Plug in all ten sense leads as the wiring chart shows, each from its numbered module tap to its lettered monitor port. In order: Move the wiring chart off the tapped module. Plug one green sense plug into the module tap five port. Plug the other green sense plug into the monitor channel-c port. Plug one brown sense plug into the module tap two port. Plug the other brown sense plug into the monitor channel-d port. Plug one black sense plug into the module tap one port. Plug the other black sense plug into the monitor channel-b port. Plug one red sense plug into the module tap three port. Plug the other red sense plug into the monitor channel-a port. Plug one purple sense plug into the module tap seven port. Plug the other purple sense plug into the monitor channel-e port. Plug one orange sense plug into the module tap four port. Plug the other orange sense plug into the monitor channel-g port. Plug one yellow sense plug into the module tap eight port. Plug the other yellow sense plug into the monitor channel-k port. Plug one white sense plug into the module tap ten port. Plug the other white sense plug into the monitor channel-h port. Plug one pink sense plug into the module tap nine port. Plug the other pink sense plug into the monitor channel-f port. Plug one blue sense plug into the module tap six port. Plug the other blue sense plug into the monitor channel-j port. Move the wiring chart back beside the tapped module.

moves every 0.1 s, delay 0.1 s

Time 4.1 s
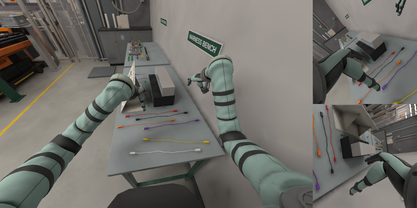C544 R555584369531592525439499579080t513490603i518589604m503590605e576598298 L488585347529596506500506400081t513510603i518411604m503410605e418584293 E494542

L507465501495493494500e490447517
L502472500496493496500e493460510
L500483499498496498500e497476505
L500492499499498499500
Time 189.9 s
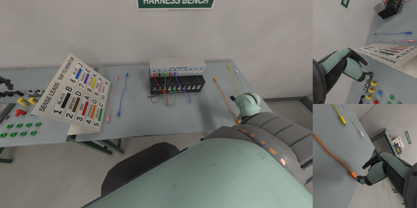C557 R634645319502599483600500508015t513520604i513559605m506536562e597610251 L372569304476597507470500405015t513480604i513441605m505464562e369535208 E474555

R500500500
hold
hold
hold
R499509500
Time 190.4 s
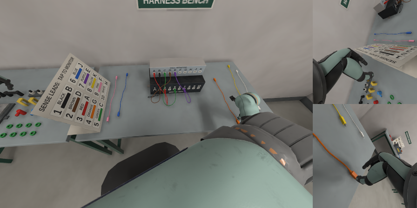C557 R634645319501599483600500508015t513520604i513559605m506536562e597611251 L372569304476597507470500405015t513480604i513441605m505464562e369535208 E474555

R498518500500501500500
R498518500
R499513500500500500500
R500507499
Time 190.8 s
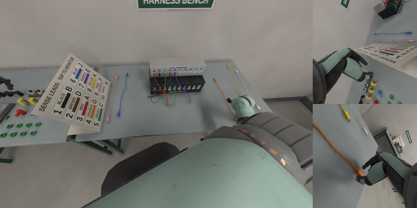C557 R634653319501599483600500507015t513520604i513559605m506536562e597611251 L372569304476597507470500405015t513480604i513441605m505464562e369535208 E474555

R500502499
R500500499
Rt500501500i500499500
Rt500510498i501491498m500500499
Rt500512497i501488497m500500497
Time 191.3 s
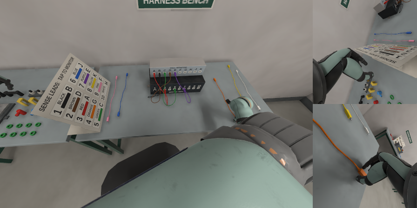C557 R634654319501599483600500508012t513522604i513557605m506536562e597611251 L372569304476597507470500405015t513480604i513441605m505464562e369535208 E474555

Rt500507499i500493499
Rt500504500i500497500m500500497
Rt500498501i500503501m500500497
Rt500499501i500501501
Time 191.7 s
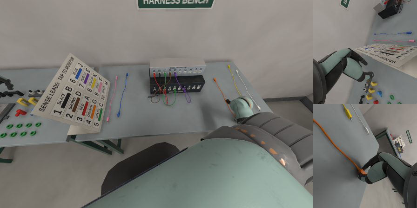C557 R634654319501599483600500508003t513528603i514552604m506536557e597611250 L372569304476597507470500405015t513480604i513441605m505464562e369535208 E474555

Rt500500501i500499500m500500498
Rt500501500i500499500m500501499
Rt500503500i500497500
Rt500501500i500499500
